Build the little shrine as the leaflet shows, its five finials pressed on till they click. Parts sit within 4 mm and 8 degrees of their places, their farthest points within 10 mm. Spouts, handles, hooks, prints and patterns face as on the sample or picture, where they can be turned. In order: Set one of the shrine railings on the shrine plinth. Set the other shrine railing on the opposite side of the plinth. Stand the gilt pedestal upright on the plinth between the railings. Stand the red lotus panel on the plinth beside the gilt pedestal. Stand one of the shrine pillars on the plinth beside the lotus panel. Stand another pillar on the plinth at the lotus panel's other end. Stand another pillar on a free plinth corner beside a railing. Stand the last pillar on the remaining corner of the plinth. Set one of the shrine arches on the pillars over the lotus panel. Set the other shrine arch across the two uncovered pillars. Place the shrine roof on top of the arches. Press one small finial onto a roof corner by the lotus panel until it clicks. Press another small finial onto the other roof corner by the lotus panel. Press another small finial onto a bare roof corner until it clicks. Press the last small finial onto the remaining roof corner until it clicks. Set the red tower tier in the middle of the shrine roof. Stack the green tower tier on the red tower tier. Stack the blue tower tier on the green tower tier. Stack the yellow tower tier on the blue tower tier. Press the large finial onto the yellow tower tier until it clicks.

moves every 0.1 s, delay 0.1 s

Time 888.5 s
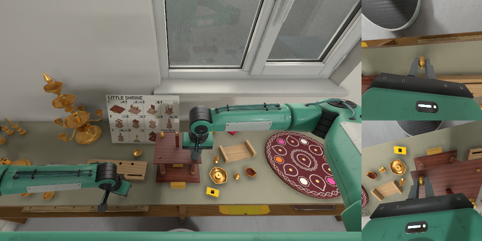C547 R512640330500600502400500501015e605576321 L431687307501600500403501526018e352589281 E500547

R501516499
R502519499499500500500
hold
hold
R503519499
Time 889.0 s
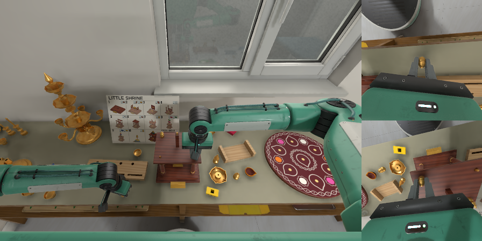C547 R512641331500600502400500501016e605576322 L432687307501600500403500526018e352590283 E500547

hold
hold
R502510499
R502502499499500500514
R502500499
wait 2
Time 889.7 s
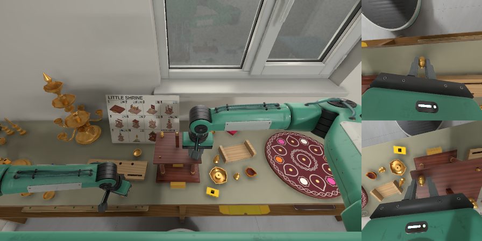C547 R512641330500600500400500500030e605576321 L431687306501600500403501526018e352589281 E500547

hold
hold
hold
hold
hold
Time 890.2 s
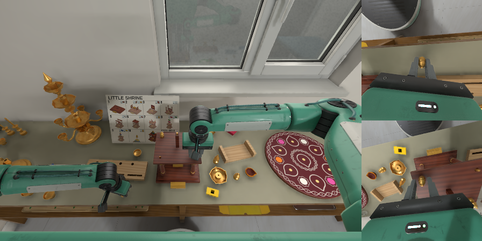C547 R512641330500600501400500500030e605576321 L431687306501600500403501526018e352589281 E500547

R501493498 L501486499
R501486499 L502471500
R500479499 L505459502
R502475501501501500538 L510453504500499500500
R512480511503503500500 L518452510500497500500e503485515
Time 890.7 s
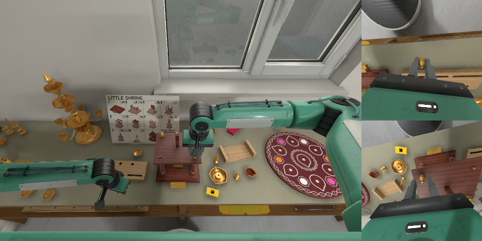C547 R512636330500600501400500501030e606574321 L432676307501600500403501526018e350585280 E500547

R523490523506507500500 L524456514499496500500e511489525
R531504532508509500500 L532461518499495500500e519495532
R534514536509510499500 L536467520500494500500e524499535
R536519536509511498500 L538470522500494500500e530498539
R535520535509511498500 L538471522500494500500
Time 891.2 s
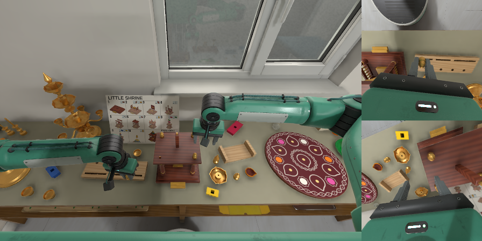C547 R524634343502599512401500513068e615571316 L446654315501600500402501518018e356581293 E500547

R535520535509511498500 L539471522501494500500
R535519536510510498500e511504491 L539471522501493500500
R536519535509510497500e508504493 L539471522500493500500
R536519535509511496500e505506495 L537472521500494500500
R535519535509511496500e503508496 L530477518500495500500
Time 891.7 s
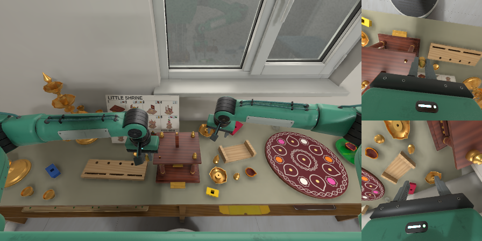C547 R543644363509596527406500533068e622573310 L467638327500600500400500506018e375578312 E500547

R535519535509510496500e500508498 L521484512
R534518535509510496500 L510491506501498499500
R534518534509511495500 L502497500
R534518534508511495500
R534518535508510495500
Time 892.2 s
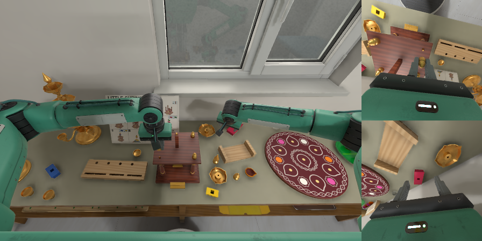C547 R562655383523589538414500552068e622578309 L476631333501600500400501500018e384576319 E500547

R536519535508511494500e486510508
R535519534508511494500e483510510
R533520533507510494500 L500499499
R531522530506509494500
R523521522505507496500
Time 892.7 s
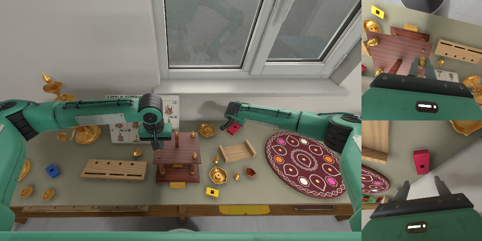C547 R582666402540581543426500568068e615584312 L476631333501600500400501500018e384575319 E500547

R513519512503504497500
R504510504
R500502500
R499498499501500500500
R499499499
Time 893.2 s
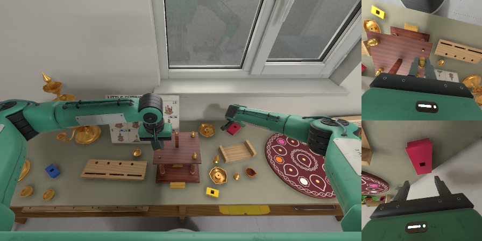C547 R589674409547577544431501573068e609589314 L477630333501600500400501500018e384575319 E500547

hold
hold
hold
R498498499
hold
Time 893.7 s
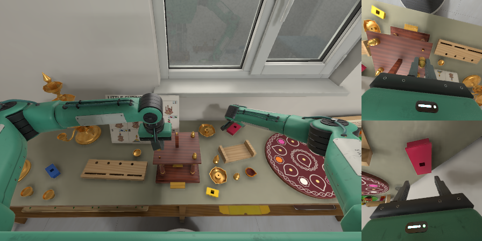C547 R589674409547576544431500573068e609590314 L477631333501600500400501500018e384575319 E500547

hold
hold
R498509501
R497519502e483511505
R498527502e480514504
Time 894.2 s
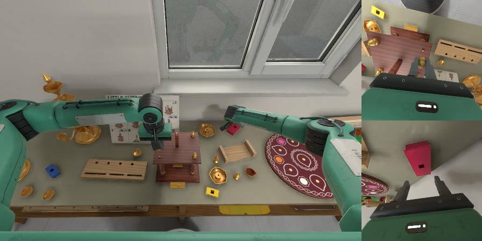C547 R588677410547576544431500573068e608591315 L477630333501600500400501500018e384575319 E500547

R499528502500500501500
R499522500
R499512499
R500504499
hold
